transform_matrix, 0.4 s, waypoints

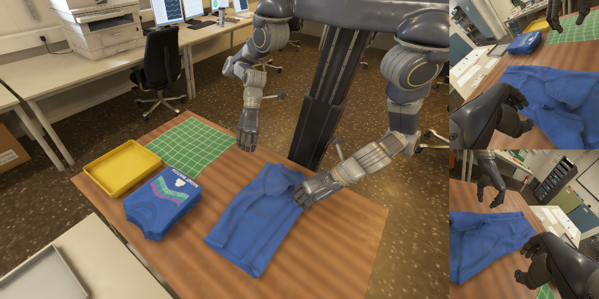R 282 -119 962, 3 2 -100, 86 51 4, 34, tips 15 23 124, 21 71 125, 4 71 125, -12 72 122, -28 73 109. L 318 133 899, -14 -11 -98, -78 62 4, 27, tips 15 -26 125, 21 -68 125, 4 -68 125, -12 -69 122, -28 -71 109. Base. Camera 834 195 1514, -57 -46 -68, -63 77 1
right matrix: -0.508 0.861 0.032 0.282 0.861 0.508 0.019 -0.119 0.000 0.037 -0.999 0.962; gripper: 0.034; thumb: 0.015 0.023 0.124; index: 0.021 0.071 0.125; middle: 0.004 0.071 0.125; ring: -0.012 0.072 0.122; little: -0.028 0.073 0.109
left matrix: -0.607 -0.783 -0.138 0.318 -0.777 0.621 -0.107 0.133 0.170 0.043 -0.985 0.899; gripper: 0.027; thumb: 0.015 -0.026 0.125; index: 0.021 -0.068 0.125; middle: 0.004 -0.068 0.125; ring: -0.012 -0.069 0.122; little: -0.028 -0.071 0.109
base: 0.000 0.000 0.000

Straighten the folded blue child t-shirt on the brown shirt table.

right matrix: -0.508 0.861 0.031 0.282 0.861 0.507 0.018 -0.118 0.000 0.036 -0.999 0.963; gripper: 0.033; thumb: 0.015 0.022 0.124
left matrix: -0.683 -0.711 -0.171 0.318 -0.690 0.704 -0.169 0.094 0.240 0.002 -0.971 0.889; index: 0.021 -0.067 0.125; little: -0.027 -0.070 0.109
